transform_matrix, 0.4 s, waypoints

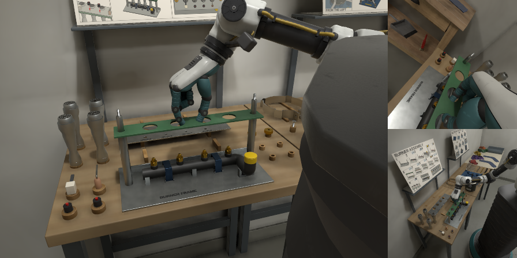R 405 -282 143, -2 3 -100, 73 68 0, 13, tips 15 28 124, 15 65 125, 7 45 63, -10 43 56, -22 41 51. Base. Camera 134 210 393, 42 -79 -44, -89 -46 -2
matrix: -0.684 0.729 -0.022 0.405 0.728 0.685 0.027 -0.282 0.035 0.002 -0.999 0.143; gripper: 0.013; thumb: 0.015 0.028 0.124; index: 0.015 0.065 0.125; middle: 0.007 0.045 0.063; ring: -0.010 0.043 0.056; little: -0.022 0.041 0.051
base: 0.000 0.000 0.000

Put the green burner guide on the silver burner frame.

matrix: -0.684 0.729 -0.023 0.405 0.728 0.685 0.026 -0.282 0.035 0.001 -0.999 0.141; gripper: 0.021; thumb: 0.015 0.021 0.124; index: 0.015 0.072 0.126; middle: 0.007 0.044 0.064; ring: -0.010 0.043 0.057; little: -0.021 0.040 0.052
